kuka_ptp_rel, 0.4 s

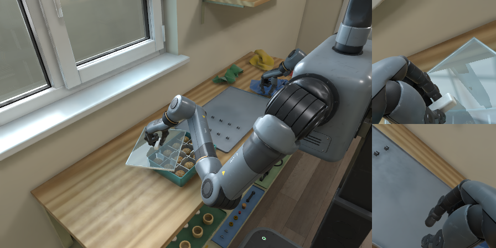R joints 60 118 -115 124 -13 -10 107, 398 -430 133, -1 0 -100, 100 1 -1, 4, tips 17 32 124, 25 61 125, 6 44 75, -13 40 67. L joints 17 23 -35 101 -7 -87 70, 577 176 99, 2 1 -100, -87 -50 -2, 10, tips 17 -33 123, 25 -59 125, 6 -59 124, -14 -43 56. Torso joints 714. Base. Camera -57 740 801, 52 -62 -59, -77 -64 -1

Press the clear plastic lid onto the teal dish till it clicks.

R: PTP_REL {A1 -0.14, A2 0.08, A3 0.19, A4 0.09, A5 0.27, A6 0.01, A7 -0.26}
R: GRIP(3.8)
L: PTP_REL {A1 -5.59, A2 5.38, A3 -4.42, A4 11.05, A5 2.88, A6 5.44, A7 -8.21}
L: GRIP(0.0)
